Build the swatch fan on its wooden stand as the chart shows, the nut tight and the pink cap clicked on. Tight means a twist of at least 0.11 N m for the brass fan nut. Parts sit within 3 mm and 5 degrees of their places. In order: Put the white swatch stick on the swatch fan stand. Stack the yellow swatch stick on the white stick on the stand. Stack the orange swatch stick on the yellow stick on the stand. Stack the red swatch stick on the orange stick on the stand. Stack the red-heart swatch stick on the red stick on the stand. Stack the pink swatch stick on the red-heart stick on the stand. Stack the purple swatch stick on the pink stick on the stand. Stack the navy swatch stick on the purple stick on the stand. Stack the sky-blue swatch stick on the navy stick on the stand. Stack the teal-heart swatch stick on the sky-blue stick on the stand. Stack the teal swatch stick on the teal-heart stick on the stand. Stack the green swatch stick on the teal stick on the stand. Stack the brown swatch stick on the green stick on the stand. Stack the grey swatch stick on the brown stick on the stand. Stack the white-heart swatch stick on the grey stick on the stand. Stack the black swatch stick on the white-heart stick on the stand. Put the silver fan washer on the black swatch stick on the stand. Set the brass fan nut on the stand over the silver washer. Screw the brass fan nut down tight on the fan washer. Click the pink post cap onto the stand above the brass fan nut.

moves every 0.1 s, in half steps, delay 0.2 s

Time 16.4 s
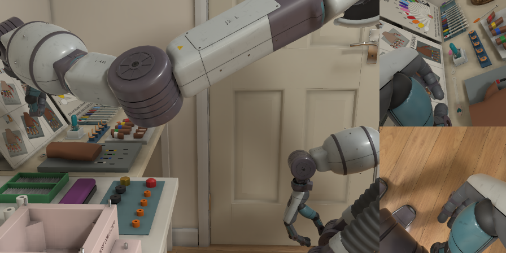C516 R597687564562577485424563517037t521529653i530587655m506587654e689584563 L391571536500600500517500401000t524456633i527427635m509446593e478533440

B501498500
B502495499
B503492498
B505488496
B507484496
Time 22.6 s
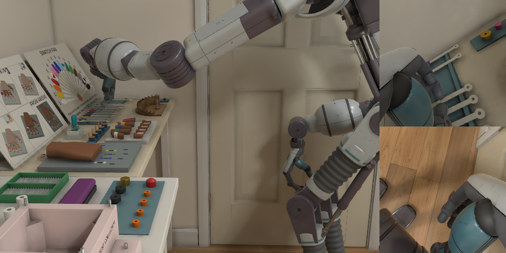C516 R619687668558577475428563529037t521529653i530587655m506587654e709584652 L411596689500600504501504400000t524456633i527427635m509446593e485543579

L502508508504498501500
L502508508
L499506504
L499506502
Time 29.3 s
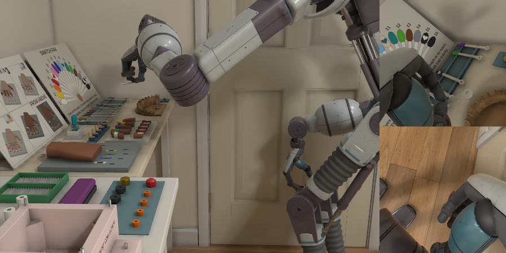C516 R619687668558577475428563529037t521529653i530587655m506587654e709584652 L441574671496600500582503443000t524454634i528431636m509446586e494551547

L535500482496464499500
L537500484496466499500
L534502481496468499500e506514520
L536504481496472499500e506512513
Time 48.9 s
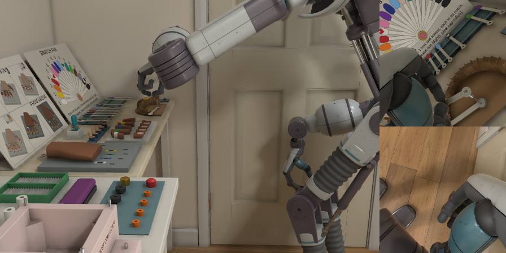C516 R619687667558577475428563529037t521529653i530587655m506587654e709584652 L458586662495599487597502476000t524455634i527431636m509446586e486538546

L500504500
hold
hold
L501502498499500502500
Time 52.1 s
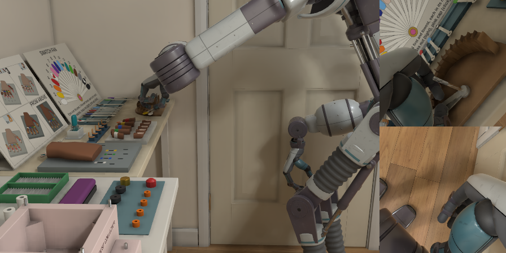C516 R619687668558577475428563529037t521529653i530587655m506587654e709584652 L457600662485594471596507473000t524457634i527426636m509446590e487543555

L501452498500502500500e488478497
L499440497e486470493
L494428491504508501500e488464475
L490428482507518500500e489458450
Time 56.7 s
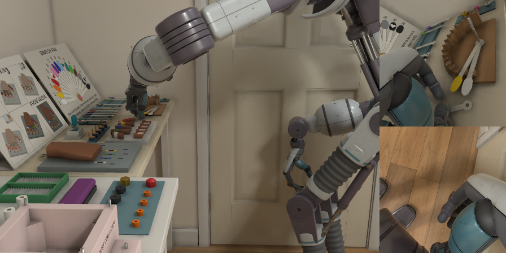C516 R619687667558577475428563529037t521529653i530587655m506587654e709584652 L445602641495599510548511413002t525458633i527426635m509446593e495517509

L495496490491518496500
L497500491492516497500
L497500493495514497500
L497498493495510497500
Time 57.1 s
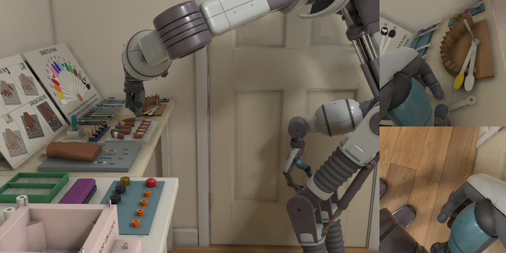C516 R619687668558577475428563529037t521529653i530587655m506587654e709584652 L444600639497600505538506408002t525458633i527426635m509446593e493513510

hold
hold
hold
L501506503
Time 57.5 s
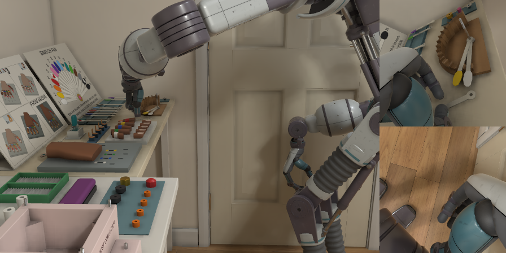C516 R619687668558577475428563529037t521529653i530587655m506587654e709584652 L444600638499600503532503405002t525458633i527426635m509446593e493512510

L499512504
L501516503
L501516503
L499514502
L500510500
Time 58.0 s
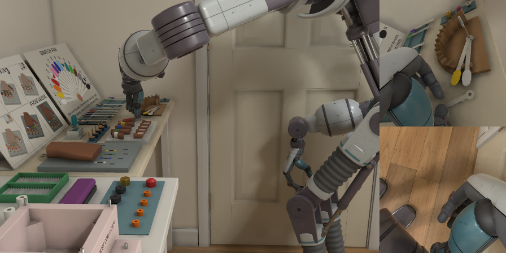C516 R619687668558577475428563529037t521529653i530587655m506587654e709584652 L444602639499600503532503405002t525458633i527426635m509446593e492513511

L500506500
hold
L500502500
hold
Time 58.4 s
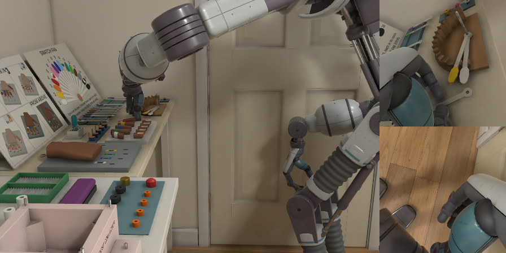C516 R619687668558577475428563529037t521529653i530587655m506587654e709584652 L444604639499600503532503405002t525458633i527426635m509446593e492515512

hold
Lt499496501i500503501
Lt499495501i500504501
Lt500495500i501504500
Lt500496499i500505500
Lt500501499i500500501
Lt500499499i500502499m500500498
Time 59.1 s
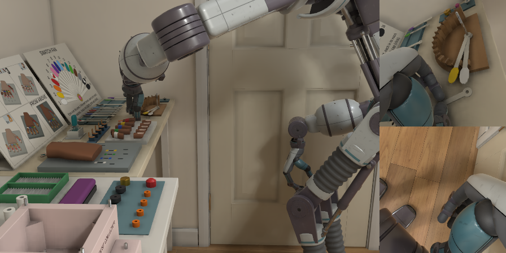C516 R619687668558577475428563529037t521529653i530587655m506587654e709584652 L444604639499600503532503405000t524454634i527430635m509446593e492515512

Li500501499m500500497
Lt501498499i500502499m500500496
Lm500500496
Lm500500497
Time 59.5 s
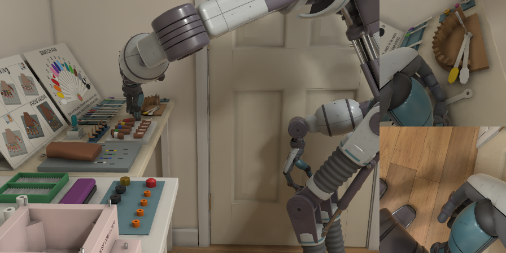C516 R619687668558577475428563529037t521529653i530587655m506587654e709584652 L444604639499600503532503405000t524454633i527430635m509446591e492515512

Lm500500497
L500494500
L500486500
L500470500
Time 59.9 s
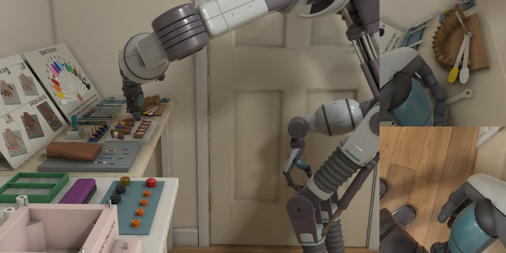C516 R619687668558577475428563529037t521529653i530587655m506587654e709584652 L444604639499600503532503405000t524455633i527430635m509446587e492515512

L501456503
L503440509500496500500
L507428514499490502500
L510422521499482502500
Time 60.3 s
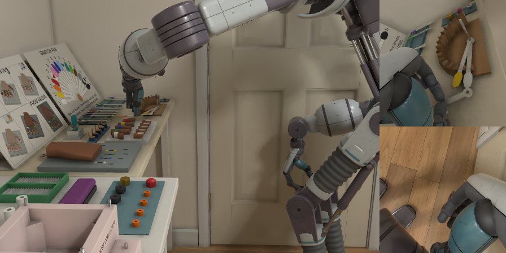C516 R619687668558577475428563529037t521529653i530587655m506587654e709584652 L444598639499600503533503405000t524455633i527430635m509446585e492512511

L514422530499474502500
L516442534497470501500
L516466534497468501500
L516486534497466501500e484516532
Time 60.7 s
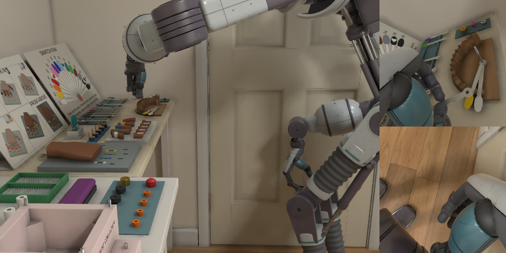C516 R619687668558577475428563529037t521529653i530587655m506587654e709584652 L446582644498600502544503410000t524455633i527430635m509446585e492509510

L516492534498464503500
L514494533498464503500
L516498534496464502500
L514498533496466502500
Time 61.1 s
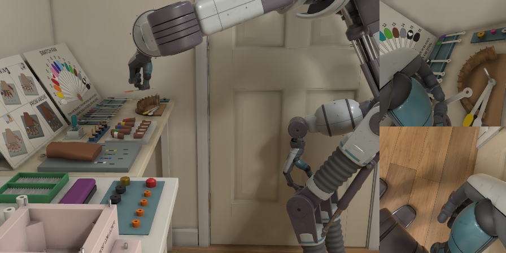C516 R619687668558577475428563529037t521529653i530587655m506587654e709584652 L450577651497600500566502425000t524455633i527430635m509446585e489513517

L514500530496470502500
L513502528496474502500
L512504525497478501500
L512508522497486501500
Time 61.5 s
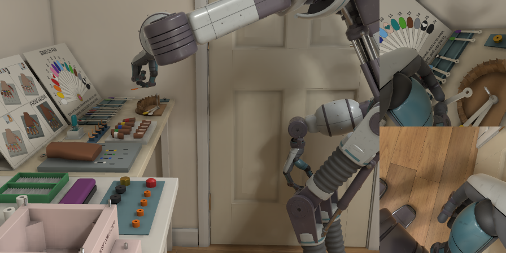C516 R619687668558577475428563529037t521529653i530587655m506587654e709584652 L452576658496600498582502443000t524455633i527430635m509446585e485520527

L510514518499492502500
L507512514e495506518
L503506507
hold
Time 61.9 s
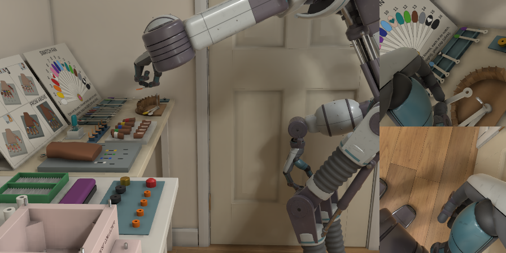C516 R619687668558577475428563529037t521529653i530587655m506587654e709584652 L455578663496600496589502454000t524455633i527430635m509446585e484525535

hold
hold
L500506500494500501500
L500510500491498503500
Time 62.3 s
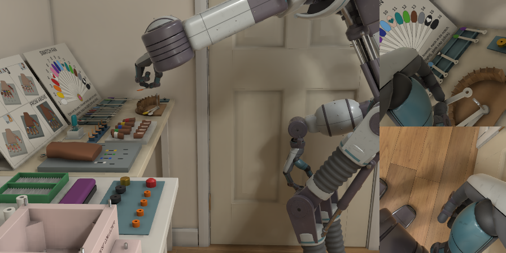C516 R619687668558577475428563529037t521529653i530587655m506587654e709584652 L455578663496600496589502454000t524455633i527430635m509446585e483524536

L502510501490498505500
L502508501490498505500
L500508500
L500508500
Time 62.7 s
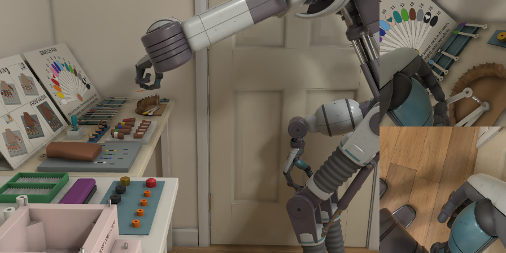C516 R619687668558577475428563529037t521529653i530587655m506587654e709584652 L455580663493599490589501455000t524455633i527430635m509446585e482525539

L500512500
L499518502
L499518502
L500514500
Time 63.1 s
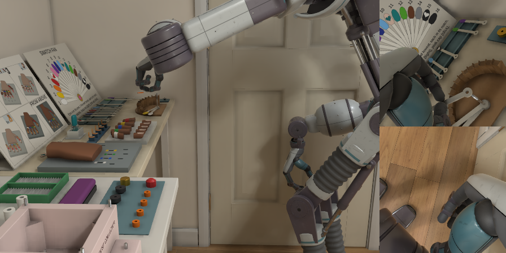C516 R619687667558577475428563529037t521529653i530587655m506587654e709584652 L455582663493599488589501455000t524455633i527430635m509446585e482526541

L501510498
L501508498
L499504502
hold
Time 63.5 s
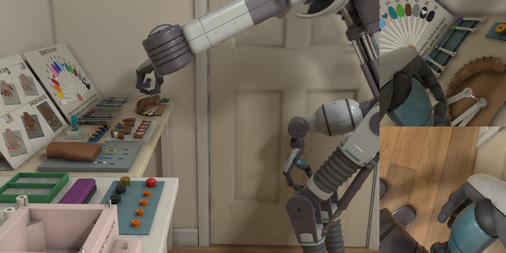C516 R619687668558577475428563529037t521529653i530587655m506587654e709584652 L455585663493599488589501455000t524455633i527430635m509446585e483528541

L498502499
L499502497
L504502498
hold
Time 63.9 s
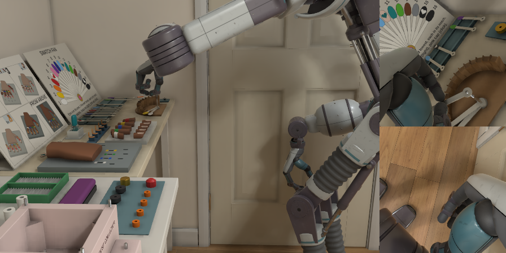C516 R619687668558577475428563529037t521529653i530587655m506587654e709584652 L455586663493599488589501455000t524455633i527430635m509446585e483528541

L501502503
hold
L499502502
hold
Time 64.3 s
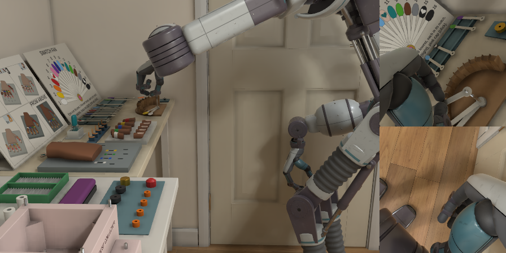C516 R619687667558577475428563529037t521529653i530587655m506587654e709584652 L455586663493599488589501455000t524455633i527430635m509446585e483528541

L498504499
L500504500
hold
hold
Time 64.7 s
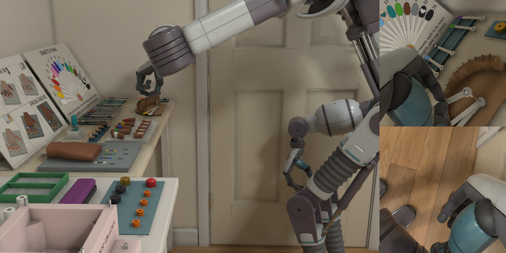C516 R619687668558577475428563529037t521529653i530587655m506587654e709584652 L455587663493599488589501455000t524455633i527430635m509446585e483529541

hold
L501506498499500504500
L501512498502500508500
L503530499
L501544498e506512499
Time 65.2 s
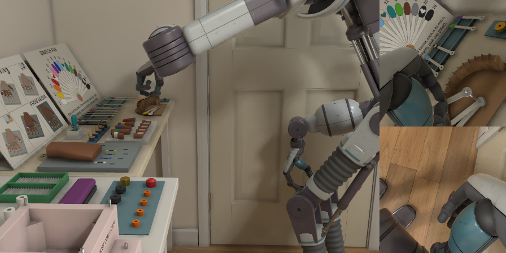C516 R619687668558577475428563529037t521529653i530587655m506587654e709584652 L455587663491599488589502455000t524455633i527430635m509446585e483529541

L500534500
hold
hold
hold
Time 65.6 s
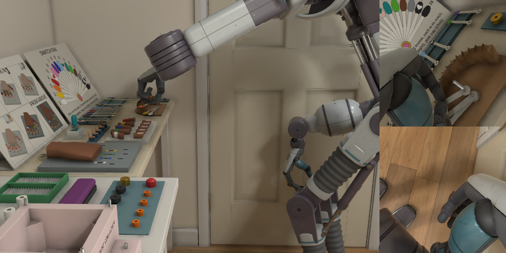C516 R619687667558577475428563529037t521529653i530587655m506587654e709584652 L455595663489599489589505455000t524455633i527430635m509446585e485531541

L502508501494500506500
L502518501489502510500
L502524501491502506500
L502520501
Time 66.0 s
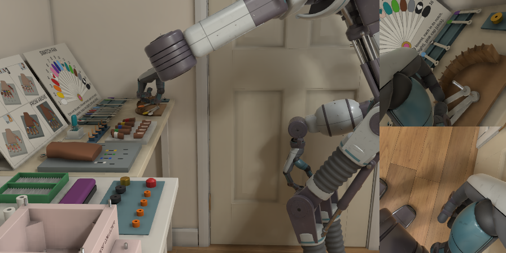C516 R619687667558577475428563529037t521529653i530587655m506587654e709584652 L455595663487598487589506455000t524455633i527430635m509446585e484532541

L502514501
L500508500
hold
hold
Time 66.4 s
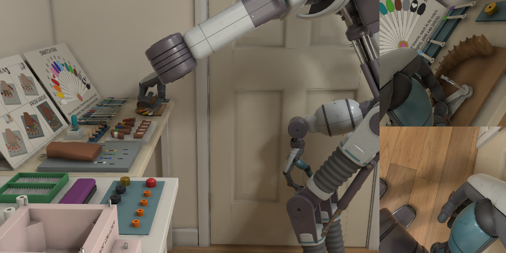C516 R619687668558577475428563529037t521529653i530587655m506587654e709584652 L455599663485597484589506454000t524455633i527430635m509446585e485534544

hold
Lt500499500i500501499
Lt501500500i500501500
Lt500501500i500499500
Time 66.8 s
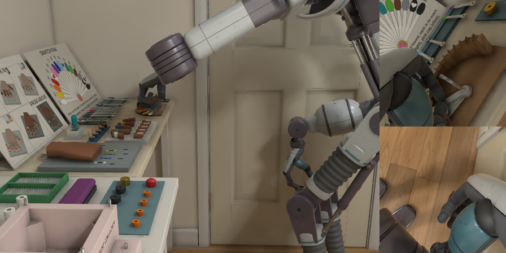C516 R619687668558577475428563529037t521529653i530587655m506587654e709584652 L455599663485597484589506454000t524454633i527430635m509446585e485534544

L500500500
Lt500502500i500498500
Li500497500m500500503
Lt500501500m500500505
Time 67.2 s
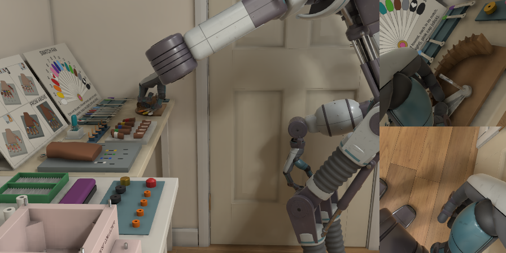C516 R619687668558577475428563529037t521529653i530587655m506587654e709584652 L455600663485597484589506454000t524455633i527430635m509446585e485534544

Lm500500505
L500492500m500500504
L500478500
L500460500
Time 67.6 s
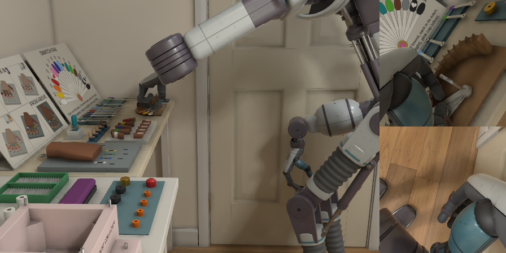C516 R619687668558577475428563529037t521529653i530587655m506587654e709584652 L455599663485597484589506454000t524456633i527427635m509446590e485534544

L500446500e489474498
L493434500500506500500e487464494
L482426502501514498500e488458482
L472440503502522497500
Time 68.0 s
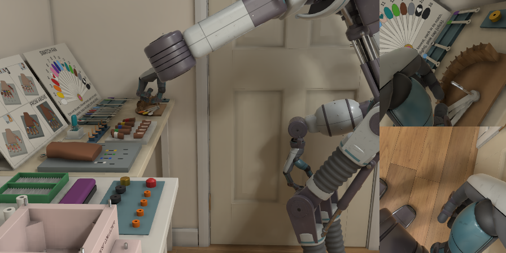C516 R619687668558577475428563529037t521529653i530587655m506587654e709584652 L455592663485597484589506454000t524457633i527427635m509446592e484531543

L460466503503530495500
L456490502504534493500
L453498503507536493500
L453500503507536493500
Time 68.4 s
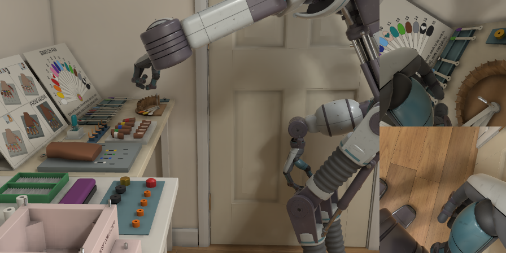C516 R619687667558577475428563529037t521529653i530587655m506587654e709584652 L448579664484598488578505438000t524457633i527427635m509446592e482522537

L453500503507536493500
L453500503505536492500
L453502503504536493500e493474496
L453502505504536493500
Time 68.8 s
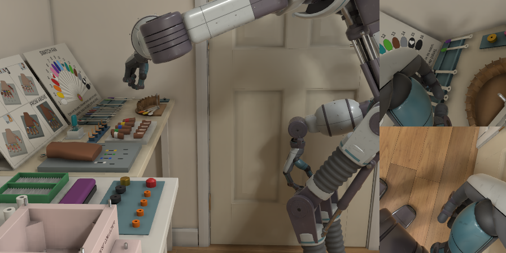C516 R619687667558577475428563529037t521529653i530587655m506587654e709584652 L440579665487599495562504422000t524457633i527427635m509446592e482518533

L452502504503536492500
L452502504504534491500
L453502505504534491500
L452502504503536492500
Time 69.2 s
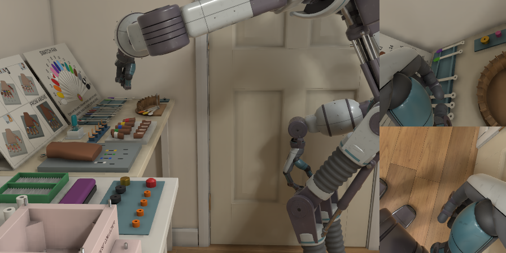C516 R619687668558577475428563529037t521529653i530587655m506587654e709584652 L430579666491600499539503408000t524457633i527427635m509446592e480514534

L451506506500536493500
L452522507500532493500
L452546507502526494500
L459560504499518497500e494526553
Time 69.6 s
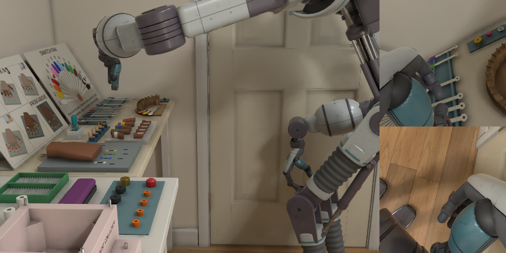C516 R619687667558577475428563529037t521529653i530587655m506587654e709584652 L420580667497600502514503401000t524457633i527427635m509446592e478514542

L472562503e498522539
L482548502e502520525
L490538501e504516517
L493524500e502510508
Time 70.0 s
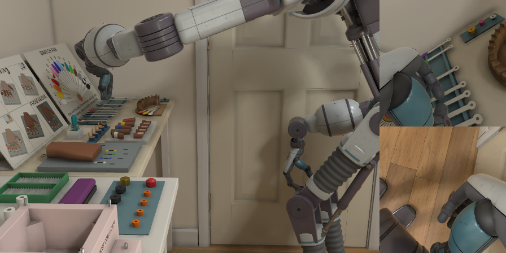C516 R619687667558577475428563529037t521529653i530587655m506587654e709584652 L411591668501600502500502400000t524457633i527427635m509446592e476520553

L498512499500500500500e501504503
hold
hold
hold
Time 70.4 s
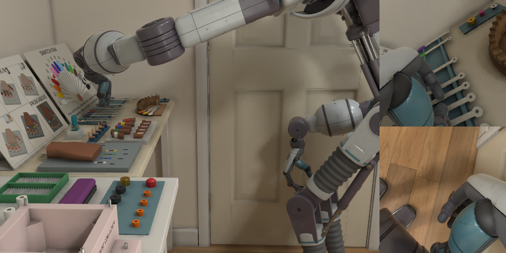C516 R619687668558577475428563529037t521529653i530587655m506587654e709584652 L410597668501600502500502400000t524457633i527427635m509446592e477523556

L498508499502498501500
L497514498502496501500
L498518499
L497514501
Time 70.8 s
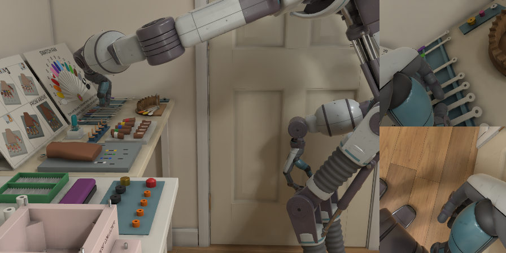C516 R619687668558577475428563529037t521529653i530587655m506587654e709584652 L410597668500600503501503400000t524457633i527427635m509446592e477523555

L499512502
L500510500
hold
L500504500
